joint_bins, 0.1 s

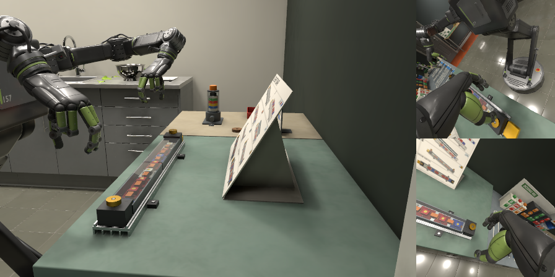R joints 112 74 -98 133 68 -83 71, 412 -288 180, 1 0 -100, 98 -20 1, 60, tips 15 9 125, 24 84 125, 6 84 125, -10 40 66, -22 39 59. L joints 102 58 -94 90 133 -95 -86, 412 261 182, 2 0 -100, 52 85 1, 60, tips 15 -9 124, 24 -84 125, 7 -84 125, -10 -40 66, -21 -39 59. Torso joints 386. Base. Camera 743 -874 368, -12 95 -28, 99 12 0

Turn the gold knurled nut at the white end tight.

128 128 128 128 128 128 128 159 128 128 128 128 128 128 128 128 128 128 128 128 128 128 128 128 128 128 128 128 128 128 160 128 128 128 128 128 128 128 128 128 128 128 128 128 128 128 128 128 128 128
